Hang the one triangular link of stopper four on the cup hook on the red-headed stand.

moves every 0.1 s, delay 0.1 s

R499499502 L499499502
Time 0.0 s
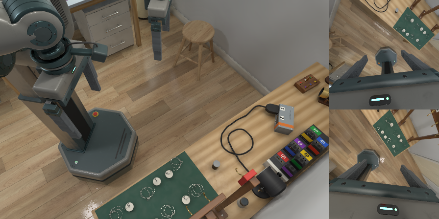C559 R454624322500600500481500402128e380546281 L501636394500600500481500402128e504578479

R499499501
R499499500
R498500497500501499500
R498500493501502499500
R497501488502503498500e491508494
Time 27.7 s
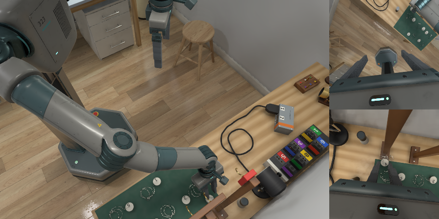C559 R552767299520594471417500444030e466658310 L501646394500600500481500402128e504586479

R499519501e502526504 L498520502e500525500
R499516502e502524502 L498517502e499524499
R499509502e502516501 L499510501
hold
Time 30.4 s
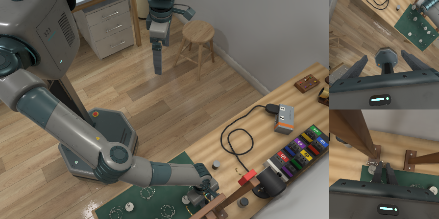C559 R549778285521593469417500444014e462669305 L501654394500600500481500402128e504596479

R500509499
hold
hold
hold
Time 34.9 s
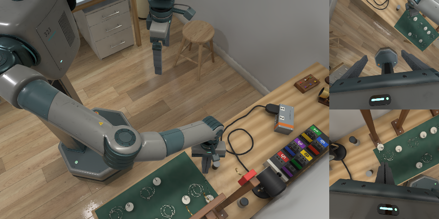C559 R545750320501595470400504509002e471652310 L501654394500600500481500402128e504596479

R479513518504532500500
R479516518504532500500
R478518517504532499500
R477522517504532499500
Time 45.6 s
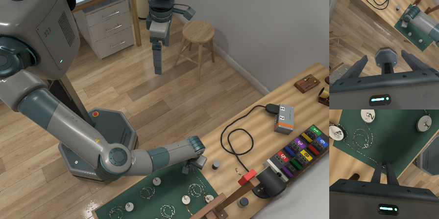C559 R532782334500600500416500554017e461674306 L501654394500600500481500402128e504596479

hold
hold
hold
R499499500500500500497
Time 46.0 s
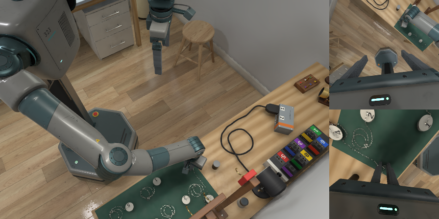C559 R532783334500600500416500554017e461674307 L501654394500600500481500402128e504596479

hold
R499499500500500500497
hold
R499499501500500500497
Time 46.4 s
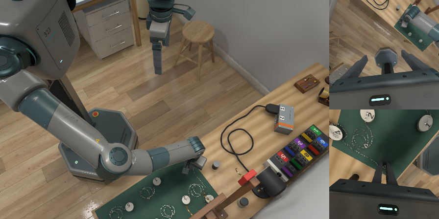C559 R532783334500600501416500554013e461674307 L501654394500600500481500402128e504596479

hold
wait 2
R499496501
R499491501e504494501
R500484500
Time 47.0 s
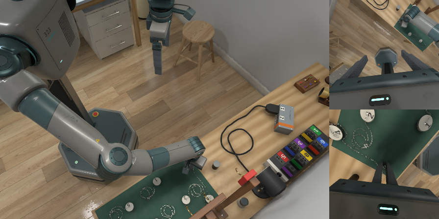C559 R532782334500600501416500554012e461674307 L501654394500600500481500402128e504596479

R500477500
R500470499500498500500
R502462496500495500500
R507457490499489500500
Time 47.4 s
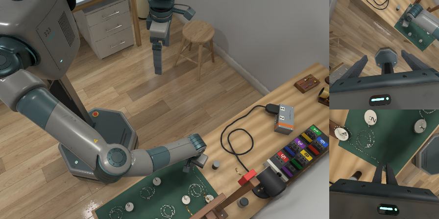C559 R532774333500600500415500553012e461669304 L501654394500600500481500402128e504596479

R511453484499483501500
R515455480499479501500
R517459477499477501500
R517463477498477501500
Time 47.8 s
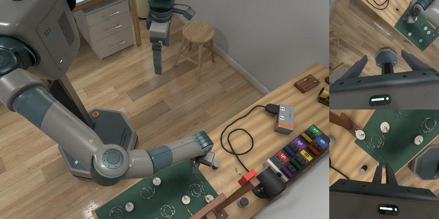C559 R536759328500600500406500535012e462661300 L501654394500600500481500402128e504596479

R516466478497476501500
R515467480497476500500
R515468481497476500500
R514469482497477500500
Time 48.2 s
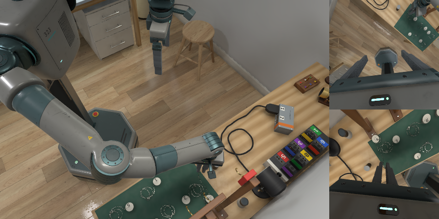C559 R542748320500600497400500507012e463654300 L501654394500600500481500402128e504596479

R512468484497477500500
R510468486497477500500
R508467488497477499500
R506465490497477499500
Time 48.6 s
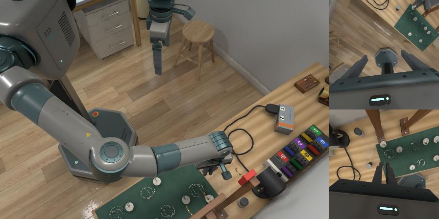C559 R546737314501600494402500479012e465649299 L501654394500600500481500402128e504596479

R505461491497477499500
R503454493497477499500
R500448494498479499500
R498443496499485499500
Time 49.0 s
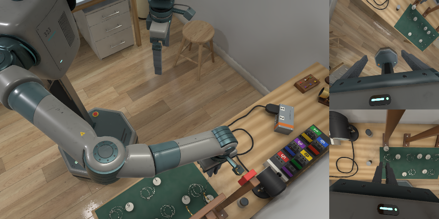C559 R548724310504600492412500453012e464641297 L501654394500600500481500402128e504596479

R496440496
R496441497
R497445496
R499452494
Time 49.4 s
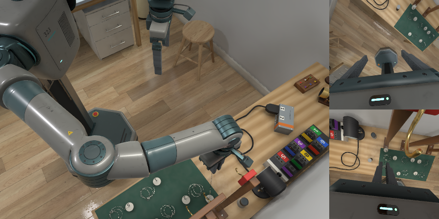C559 R547704309506599492417501445012e461631293 L501654394500600500481500402128e504596479

R502459492
R504466490
R505472490
R504476491
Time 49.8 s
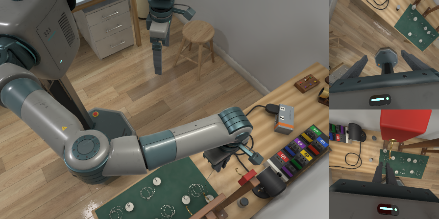C559 R549691305506599492417501445012e460624293 L501654394500600500481500402128e504596479

R504479492
R503481494
R502483495
R501485497
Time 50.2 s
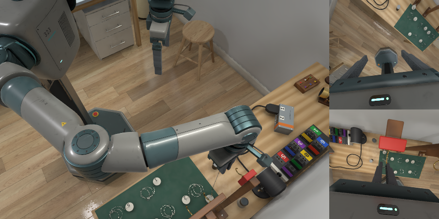C559 R550684302506600492417500445012e461621295 L501654394500600500481500402128e504596479

R501485499
R500485500
R499485501
R499485501
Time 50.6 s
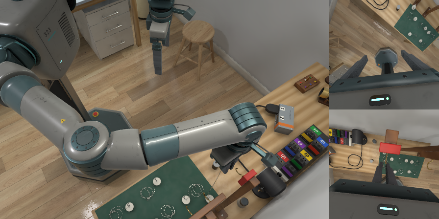C559 R551679301506599492417500445012e462619296 L501654394500600500481500402128e504596479

R499486502
R499485502
R498484502
R498483501
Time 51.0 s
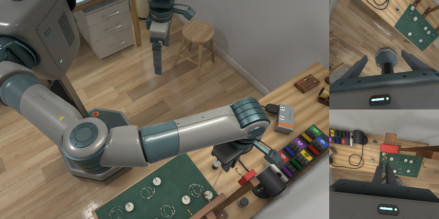C559 R551675301506599492417500445012e462616296 L501654394500600500481500402128e504596479

R499482501
R499481501
R499479502
R499478502
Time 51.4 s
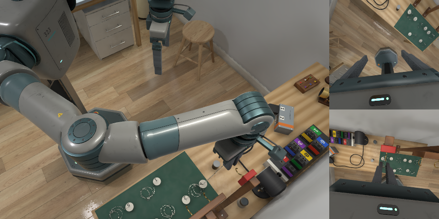C559 R551669301506599492417500445012e462614297 L501654394500600500481500402128e504596479

R499479501
R501482498
R503485495
R506490492
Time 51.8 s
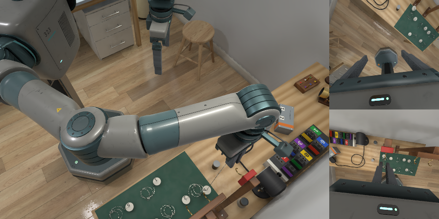C559 R551662301506599492417500445012e463610299 L501654394500600500481500402128e504596479

R507494489
R507498490
R505499492499499500500
R502499495
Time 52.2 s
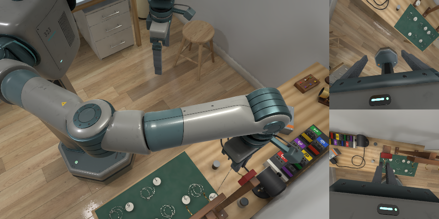C559 R554661297506600492417500445012e466609303 L501654394500600500481500402128e504596479

hold
hold
hold
hold
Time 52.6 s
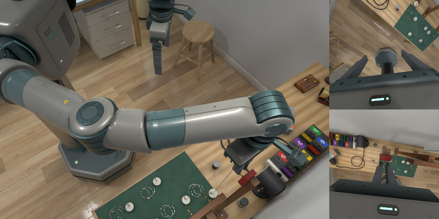C559 R555661295506599492417500444012e467609305 L501654394500600500481500402128e504596479

hold
hold
R498499503
hold
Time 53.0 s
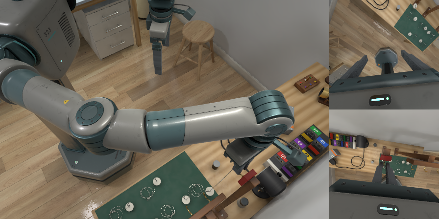C559 R555661295506599491417500444012e467609305 L501654394500600500481500402128e504596479

hold
hold
hold
hold
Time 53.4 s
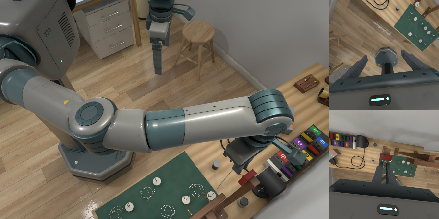C559 R555661296506599491417500444012e467609305 L501654394500600500481500402128e504596479

hold
hold
hold
hold
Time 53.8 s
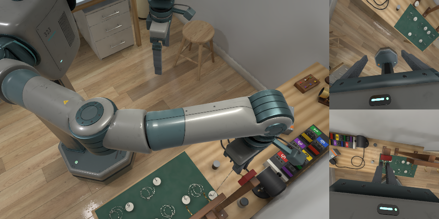C559 R555661296506599491417500444012e467609305 L501654394500600500481500402128e504596479

hold
hold
hold
hold
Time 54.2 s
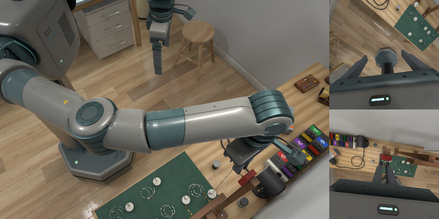C559 R555661296506599491417500444012e467609305 L501654394500600500481500402128e504596479

hold
hold
R499500501
R499500500
R500501500
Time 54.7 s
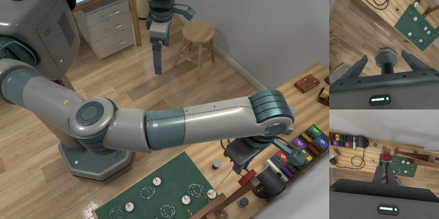C559 R555661296506599491417500444012e467609305 L501654394500600500481500402128e504596479

R500501500
R500502500
R499503500
R498502501
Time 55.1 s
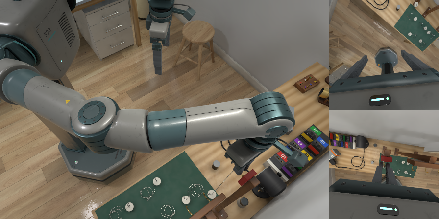C559 R556662295506599491417500444012e467610305 L501654394500600500481500402128e504596479

R497502502499500499500
R497501503
R497501503498500498500
R497501503496500497500
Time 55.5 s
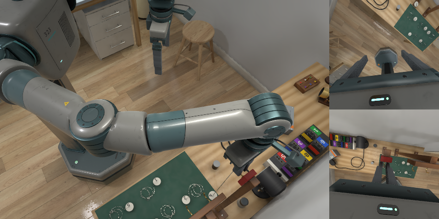C559 R555663295506599491417500444012e467610304 L501654394500600500481500402128e504596479

R497501502494500496500
R498500502492500494500e491497489
R498500503490500493500
R498499503489500492500
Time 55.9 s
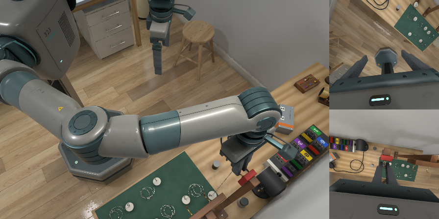C559 R555664295512598483417500444012e463610300 L501654394500600500481500402128e504596479

R498500503488500491500
R498500502487500491500
R499500502487500490500
R498500501486500491500
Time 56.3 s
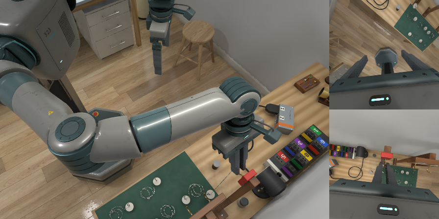C559 R555664296521592468417500444012e459608295 L501654394500600500481500402128e504596479

R499500501486500490500
R499500502486500491500
R499500501486500490500
R499500501486500490500
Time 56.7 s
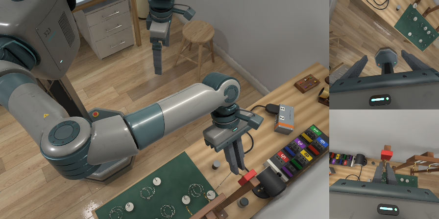C559 R555665296531583453417500444012e456608292 L501654394500600500481500402128e504596479

R499500501486500490500
R499500501486500491500
R499499501486500491500
R500499501486500491500
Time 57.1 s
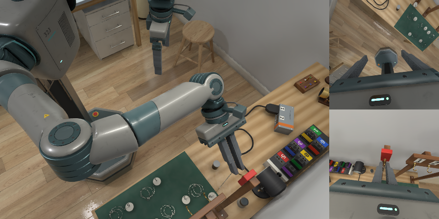C559 R555665295540570441417500444012e456608291 L501654394500600500481500402128e504596479

R499500501486500490500
R500500501486500490500
R499500501486500490500
R499500500486500490500
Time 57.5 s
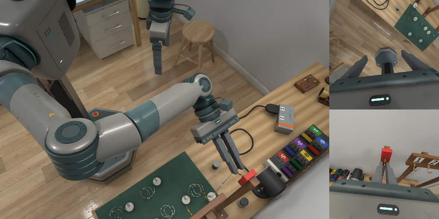C559 R555665295547554430417500444012e457610292 L501654394500600500481500402128e504596479

R500500501486500490500
R500499500485500490500
R500499501486500491500
R499499500488500492500
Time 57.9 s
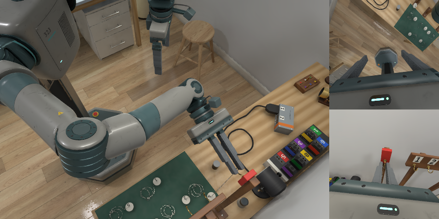C559 R556666295552535423417500444012e459612294 L501654394500600500481500402128e504596479

R499499500490500493500
hold
hold
R499499501499500499497
